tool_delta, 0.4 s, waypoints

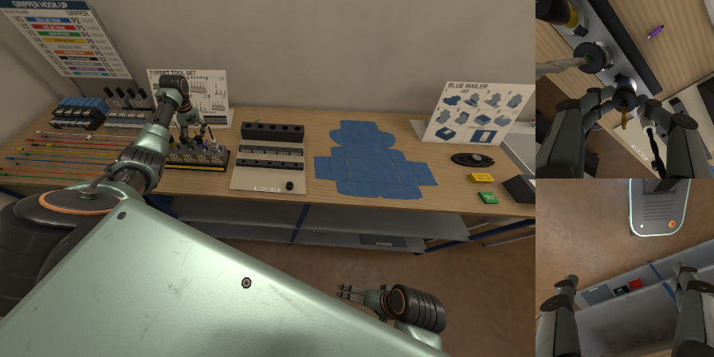R 308 690 -18, 0 100 1, -91 0 42, 126, tips 0 -75 146, 12 74 147, -12 74 147. L -317 570 596, 0 100 0, 69 0 72, 30, tips 0 25 146, 12 -21 147, -12 -22 147. Base. Head 24 57. Camera 737, 0 84 55, 100 0 0

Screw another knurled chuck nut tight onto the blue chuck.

R500500500500500500500t500500500i500500500m500500500 L500501500500500514481t500472488i500519492m500520492 B500500500 E500500
